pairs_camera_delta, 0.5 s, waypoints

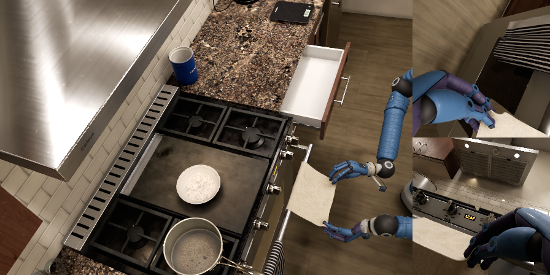R 574 195 1733, -81 51 30, -59 -63 -51, 0, tips 11 36 143, 24 40 141, 7 50 145, -11 42 138. L 505 368 1629, -86 -30 41, 3 -83 -55, 0, tips 13 -39 143, 23 -47 142, 5 -48 143, -10 -42 138. Camera 2310, -17 -59 -79

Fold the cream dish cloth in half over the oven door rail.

R: position x=-1 y=-1 z=+0 grip=+1 thumb thumb_x=+6 thumb_y=+28 thumb_z=-5 index index_x=-5 index_y=-11 index_z=-6 middle middle_x=-1 middle_y=-14 middle_z=-7 ring ring_x=+0 ring_y=+0 ring_z=+0 | L: position x=-2 y=-1 z=+1 thumb thumb_x=+4 thumb_y=-28 thumb_z=-6 index index_x=-4 index_y=+14 index_z=-7 middle middle_x=+0 middle_y=+10 middle_z=-5 ring ring_x=+0 ring_y=+0 ring_z=+0
